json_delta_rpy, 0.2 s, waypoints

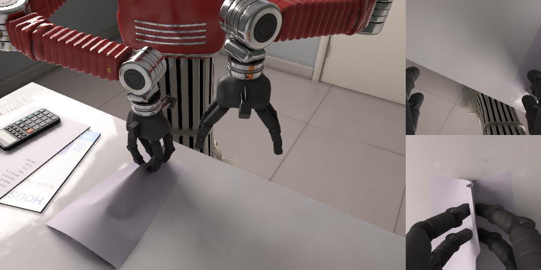R 510 16 37, 0 0 -100, 46 89 0, 0, tips 18 -8 147, 18 8 147, -18 9 147, -18 -9 147. L 571 206 170, 0 0 -100, 0 -100 0, 126, tips 18 74 147, 18 -74 147, -18 -74 147, -18 74 147. Camera 1118 184 620, -77 -7 -63, -9 100 1

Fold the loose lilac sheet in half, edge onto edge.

{"right": {"position": {"x": -0.8, "y": -0.2, "z": -0.5}, "rotation": {"roll": -0.1, "pitch": 0.1, "yaw": 0.5}, "grip": 0.14, "thumb": {"thumb_x": 0.0, "thumb_y": -17.0, "thumb_z": 0.0}, "index": {"index_x": 0.0, "index_y": 9.0, "index_z": -1.0}, "middle": {"middle_x": 0.0, "middle_y": 9.0, "middle_z": -1.0}, "ring": {"ring_x": 0.0, "ring_y": -9.0, "ring_z": -1.0}}, "left": {"position": {"x": 0.1, "y": -0.2, "z": 0.1}, "rotation": {"roll": 0.0, "pitch": -0.1, "yaw": 0.0}}}
